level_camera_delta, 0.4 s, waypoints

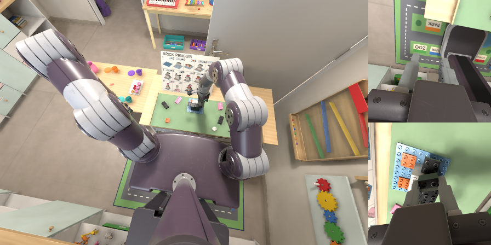R 123 790 465, 0 100 -1, 30 -1 -95, 30. L -335 690 293, 0 100 0, 99 0 -17, 36. Base. Camera 898, 0 93 36, 100 0 0

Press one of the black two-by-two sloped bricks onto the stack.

R434498516500552500470 L500500500 B500500500
